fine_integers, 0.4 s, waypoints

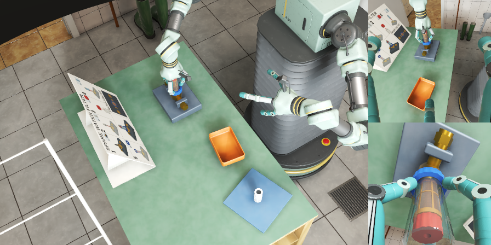R 616 -120 121, 0 -1 -100, 99 -16 0, 43, tips 0 -30 146, 26 14 146, -26 14 146. L 458 252 377, 28 -88 -39, -83 -43 36, 142, tips 0 82 147, 71 -41 147, -71 -41 147. Camera 1020 938 1603, -20 -50 -84, -87 49 -9
61639,-11974,12147,23842,20369,-25,4344,0,-2971,14601,2599,1446,14589,-2611,1418,14611,45758,25240,37727,19109,-8706,9418,14210,0,8200,14657,7110,-4105,14652,-7110,-4102,14653

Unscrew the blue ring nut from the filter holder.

61599,-11996,12409,30326,8166,-20,5352,0,-3486,14697,2994,1753,14686,-2994,1757,14708,45673,25254,37750,19109,-8726,9430,14210,0,8202,14656,7110,-4105,14652,-7111,-4103,14652
